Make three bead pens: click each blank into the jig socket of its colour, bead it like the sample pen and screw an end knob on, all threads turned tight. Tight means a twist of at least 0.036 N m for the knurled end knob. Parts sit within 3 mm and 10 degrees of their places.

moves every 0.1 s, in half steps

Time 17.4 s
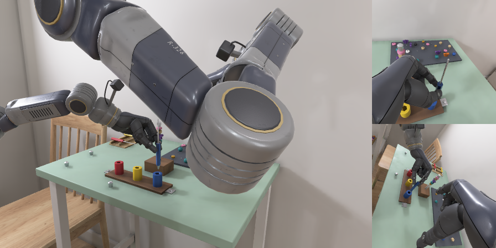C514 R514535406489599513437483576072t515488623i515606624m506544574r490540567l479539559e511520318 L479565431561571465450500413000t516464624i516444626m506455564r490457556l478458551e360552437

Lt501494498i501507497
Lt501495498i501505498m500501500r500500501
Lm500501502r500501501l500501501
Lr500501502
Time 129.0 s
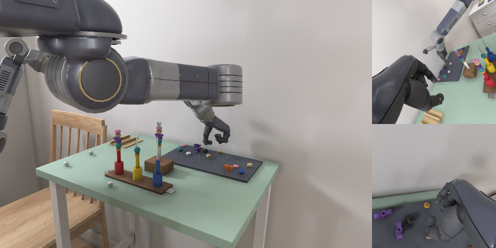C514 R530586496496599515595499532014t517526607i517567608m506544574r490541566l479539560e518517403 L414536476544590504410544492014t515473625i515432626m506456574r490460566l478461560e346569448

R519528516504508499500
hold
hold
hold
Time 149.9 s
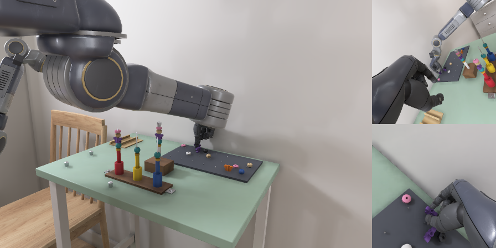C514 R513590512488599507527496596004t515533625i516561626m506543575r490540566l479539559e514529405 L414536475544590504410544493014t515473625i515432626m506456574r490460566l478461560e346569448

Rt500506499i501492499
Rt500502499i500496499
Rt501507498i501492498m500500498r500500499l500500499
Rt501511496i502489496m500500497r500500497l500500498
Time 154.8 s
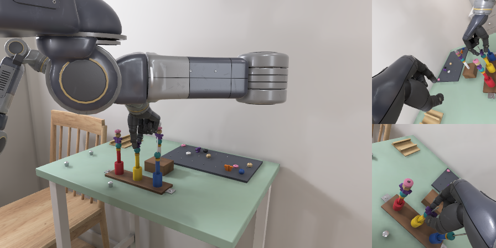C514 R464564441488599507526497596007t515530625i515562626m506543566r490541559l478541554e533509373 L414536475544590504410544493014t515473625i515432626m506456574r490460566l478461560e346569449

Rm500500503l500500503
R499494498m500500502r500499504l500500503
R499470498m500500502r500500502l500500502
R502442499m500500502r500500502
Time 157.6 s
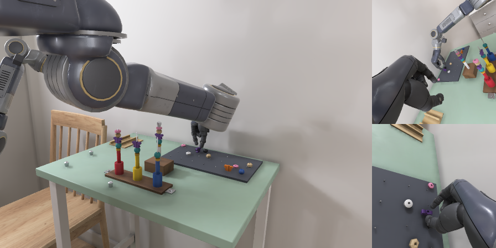C514 R514585501501600505444497583007t515531625i515563626m507543574r490540566l479539560e516529402 L414536475544590504410544493014t515473625i515432626m506456574r490460566l478461560e346569448

R495526503500492500500
R498522499
R499512496
R499504496
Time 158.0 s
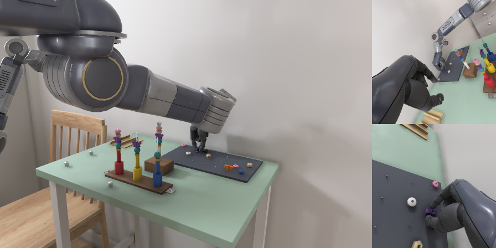C514 R513589501501600505442497582007t515531625i515563626m507543574r490540566l479539560e513531405 L414536476544590504410544493014t515473625i515432626m506456574r490460566l478461560e346569448

hold
R499498498
hold
Rt501505500i501494500
Rt500506500i501493500
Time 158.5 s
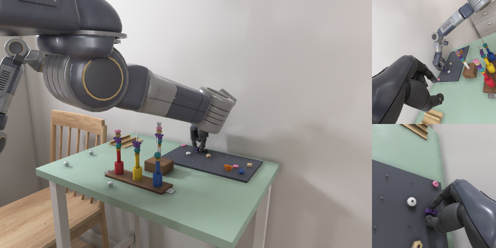C514 R513589501501600505442497582005t515532625i515562626m507543574r490540566l479539560e513531405 L414536476544590504410544493014t515473625i515432626m506456574r490460566l478461560e346569448

Ri501493500
Rt500505500i501493500
Rt501504499i501494498
Rt501508497i501491496m500501498r500500498l500501498
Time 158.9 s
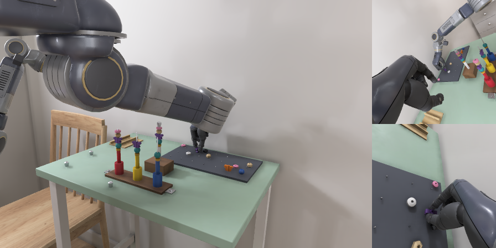C514 R513589501501600505442497582000t515536625i516556627m507543574r490540566l479539560e513531405 L414536475544590504410544493014t515473625i515432626m506456574r490460566l478461560e346569448

Rt501513495i502488495m500500497r500500497l501500497
Rm500500497l501500497
R499496496t501512496m500500497r500500497l501500497
R497476495t501511496m500500497r500500497e509486495
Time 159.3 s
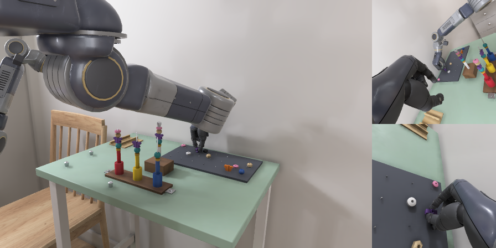C514 R513589501501600505442497582000t515537624i517556626m507543571r490540563l479539557e513531405 L414536476544590504410544493014t515473625i515432626m506456574r490460566l478461560e346569448

R495458489500504500500m500500497r500500497l500500498e521482484
R488452472500516500500m500500497r500500497l500500498e541482454
R480456456500526500500
R477458444500532500500m500500497r500501497l500501498
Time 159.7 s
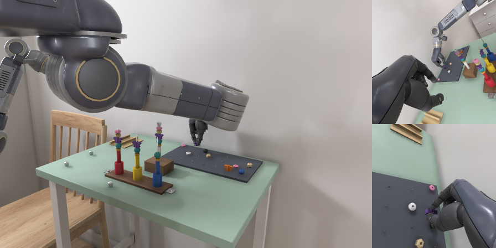C514 R511580496502600504451497587000t515537624i517556626m507544566r491540559l479539553e522527395 L414536476544590504410544493014t515473625i515432626m506456574r490460566l478461560e346569448

R470452434501540502500
R461448425501546502500
R455444417501550502500t502511497m500501498r499501499l500501499e531470430
R453438411501552502500e521472440
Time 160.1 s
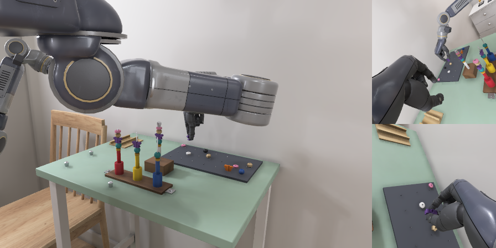C514 R504570480503600504482496598000t515537624i517556626m507544564r490541557l479541552e531520378 L414536475544590504410544493014t515473625i515432626m506456574r490460566l478461560e346569448

R452434407499556502500
R451432403498560501500t502511496r500501499l500501499
R449438402498562501500
R448444400498562501500e499454511
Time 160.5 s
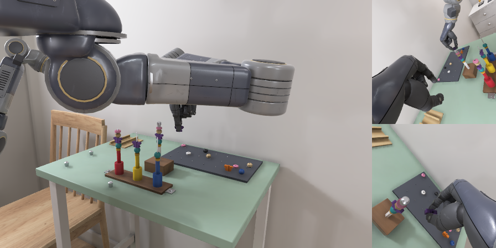C514 R493556460504600503526496597000t516537624i517556626m507545563r490542556l478542551e533511370 L414536475544590504410544493014t515473625i515432626m506456574r490460566l478461560e346569448

R450454397498560501500e493440527
R447466394498558501500e488438540
R451478403496552501500e484436548
R463486423496540501500e478430541
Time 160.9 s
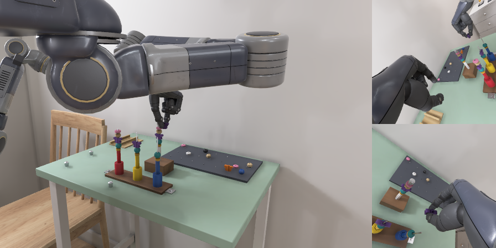C514 R483548438505600502563495577000t516537624i517556626m507545563r490542556l478542551e531499376 L414536475544590504410544493014t515473625i515432626m506456574r490460566l478461560e346569448

R474494451496526501500e479442530
R487498476e488472516
hold
R499500498498500501500
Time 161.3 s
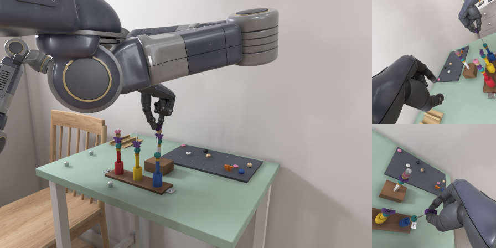C514 R480547432505600500572496569000t516537624i517556626m507545563r490542556l478542551e529491380 L414536476544590504410544493014t515473625i515432626m506456574r490460566l478461560e346569448

hold
R498498499
R497506497
R499522496
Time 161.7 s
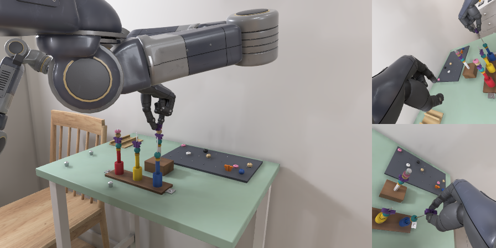C514 R480548432505600500572497569000t516537624i517556626m507545563r490542556l478542551e529491380 L414536475544590504410544493014t515473625i515432626m506456574r490460566l478461560e346569448

R499530496
R499528498
R499528498
R499536496
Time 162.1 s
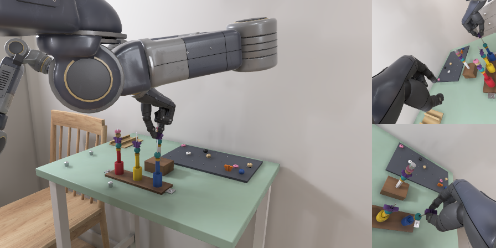C514 R480554431505600500572497569000t516537624i517556626m507545563r490542556l478542551e529495382 L414536475544590504410544493014t515473625i515432626m506456574r490460566l478461560e346569448

R499542496e498514509
R499544498
R498532499
R498514499
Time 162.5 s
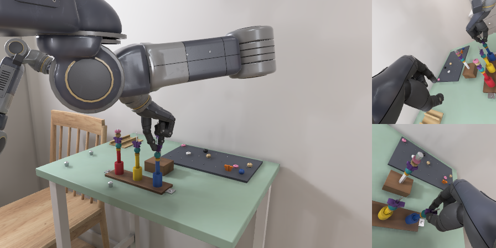C514 R480563431505600500572497569000t516537624i517556626m507545563r490542556l478542551e529498384 L414536475544590504410544492014t515473625i515432626m506456574r490460566l478461560e346569448

hold
hold
Rt501508498i501491497r500501500
Rt500503499i500497499r500501500
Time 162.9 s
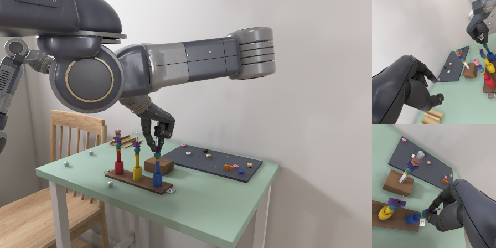C514 R480564431505600500572497569000t516537624i517556626m507545563r490543556l478542551e529499384 L414536475544590504410544493014t515473625i515432626m506456574r490460566l478461560e346569448

R499500498t500499500i500501500r500499500
Rt500498500i500502500r500499500
Rt500497500i500503500
Rt501496500i500504500
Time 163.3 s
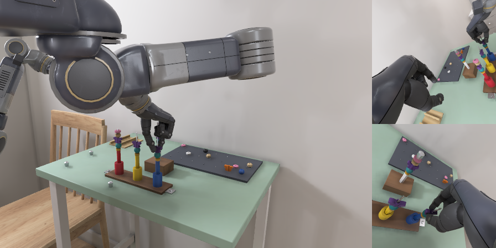C514 R480564431505600500572497569002t515534624i516558626m507545563r490542556l478542551e529499384 L414536475544590504410544493014t515473625i515432626m506456574r490460566l478461560e346569448

Rt500497500i499505500m500500501r500500501l500500501
Rt500499500i499503500m500499505r500499504l500498504
R499494498m500499504r500499503l501497504
R499468498m500499507r500499506l500499503
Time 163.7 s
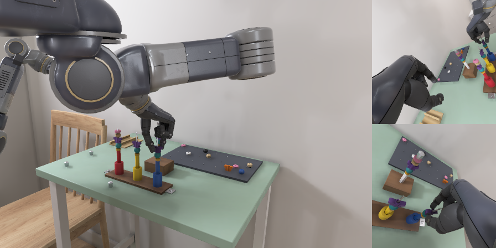C514 R480564431505600500572497569007t515532624i516563626m507544567r490541559l478540554e529499384 L414536475544590504410544493014t515473625i515432626m506456574r490460566l478461560e346569448

R499442498l500500502
R499434498m500501504r500500504l500500502e496464486
R499440498m500500502
R499464498m499500502r500500502l500500502
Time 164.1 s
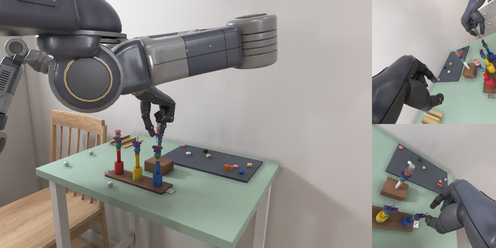C514 R480551431505600500572497569006t515532624i516563626m507544572r490541564l478540556e529492381 L414536475544590504410544493014t515473625i515432626m506456574r490460566l478461560e346569448

R499488498m499500502
R499498498r500500502l501500502
Rm500500501l501499502
Rt500499500l501500501
Rt499495501i499506501l500500501
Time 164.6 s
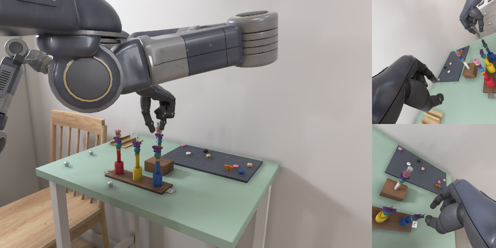C514 R480549431505600500572497569007t515531624i516563626m506543574r490541566l479539559e529492380 L414536475544590504410544493014t515473625i515432626m506456574r490460566l478461560e346569448

Rt499482503i498520502
Rt499468501i499533500
Rt500464498i500534497
Rt501474496i501522496
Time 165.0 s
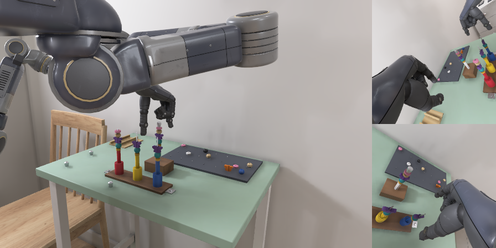C514 R480549431505600500572497569061t514495625i514600625m506543574r490541566l479539560e529492380 L414536475544590504410544493014t515473625i515432626m506456574r490460566l478461560e346569448

hold
hold
hold
R528514511500492500500t500504501i500496501
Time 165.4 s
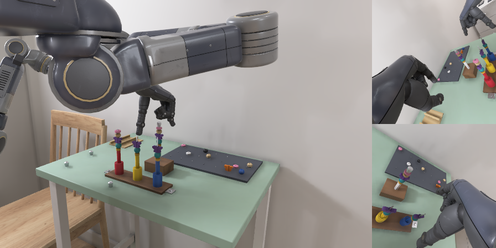C514 R480550432505600500571497570071t515488623i515604624m506543574r490541566l479539560e529492380 L414536475544590504410544493014t515473625i515432626m506456574r490460566l478461560e346569448

R559528526500484500500t500512501i500488501
R582540534501478502500t500513501i500488501e526536402
R593546539501474502500t500511498i500491498e519532400
R600548540502472501500t500510493i500490489e509536409
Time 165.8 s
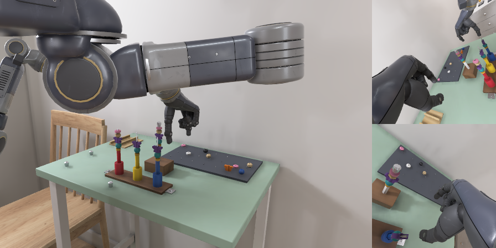C514 R496558439503600499561498580050t515502624i515590625m506543574r490541566l479539560e534498362 L414536475544590504410544493014t515473625i515432626m506456574r490460566l478461560e346569448

R598548542502470499500t500512485i501488482e506536428
R598548542502470499500t500510485i501490485e501532450
R598548542502472501500t501511490i501491493e500530469
R598550542502472501500t501512496i501490499e500528485
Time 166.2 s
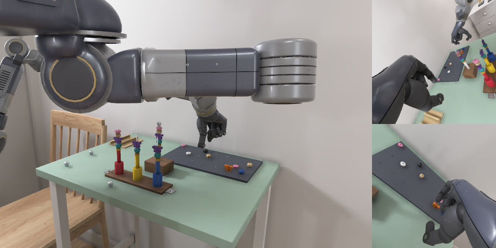C514 R519570449502600501540499592025t516518608i516574608m506543574r490541566l479539560e534505351 L414536475544590504410544493014t515473625i515432626m506456574r490460566l478461560e346569448

R601548543502472501500t501510498i501495500
R599548544502472499500t500502499i500496500
R598548542502472499500i500498500
R598548542502472501500t500498500
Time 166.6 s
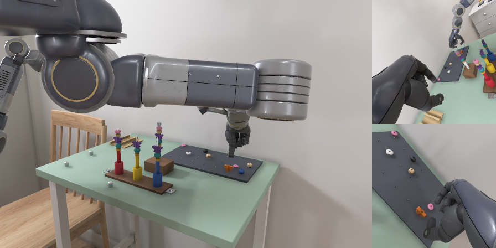C514 R538579458501600501522499598017t516524606i517568608m506543574r490541566l479539560e534512355 L414536475544590504410544493014t515473625i515432626m506456574r490460566l478461560e346569448

R596546543502472501500t500501500
R582542536502476499500i500497499m500500499r500500499l500500499
R561534527502482499500t501503500i500500499m500501500l501500500
R533518514500490500500i500498499m500501500
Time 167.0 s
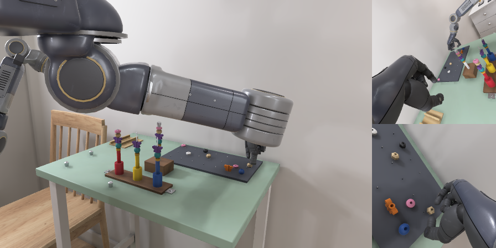C514 R557589466499600502503498600015t517525606i517567607m506544574r490541566l479539559e532525366 L414536476544590504410544493014t515473625i515432626m506456574r490460566l478461560e346569448

R509504504i500501500m500500501
R500496500501500498500
hold
R499500498
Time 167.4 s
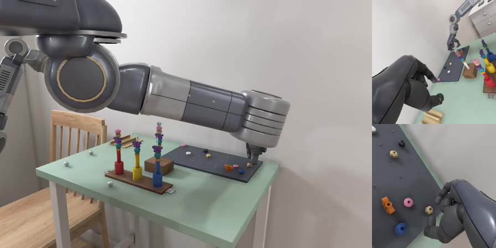C514 R557589467500600502503498600014t517526606i517567607m506543574r490541566l479539559e532526368 L414536475544590504410544493014t515473625i515432626m506456574r490460566l478461560e346569448

R499512502500494500500
R498524507500488500500
R498528507
R499524502
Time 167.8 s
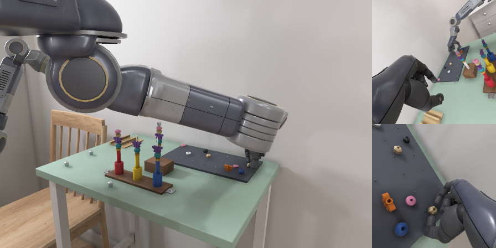C514 R557594468500600502497498600014t517526606i517567607m506543574r490541566l479539559e530529371 L414536476544590504410544492014t515473625i515432626m506456574r490460566l478461560e346569448

R498514499
hold
R499498498
hold
Rt500504500i500496500
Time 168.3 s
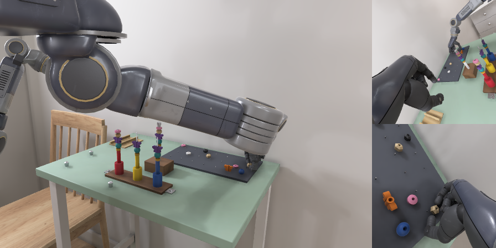C514 R557595468500600502497498600014t518526606i517567607m506543574r490541566l479539559e530531371 L414536475544590504410544493014t515473625i515432626m506456574r490460566l478461560e346569448

Rt500505500
Ri501495500
Ri501495500
hold
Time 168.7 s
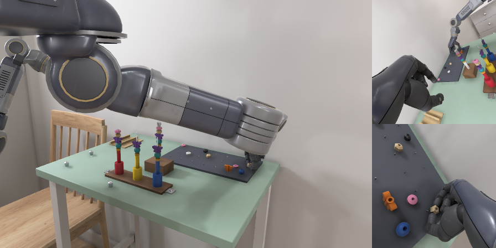C514 R557595468500600502497498600006t518531606i518561608m506543574r490541566l479539559e530530371 L414536475544590504410544493014t515473625i515432626m506456574r490460566l478461560e346569448

Rt500502500i500495500
Rt500499500i499500500
Rt500501499i500498499m500500499l500500499
Rt501503498i501496498m500500497r500500497l500500498
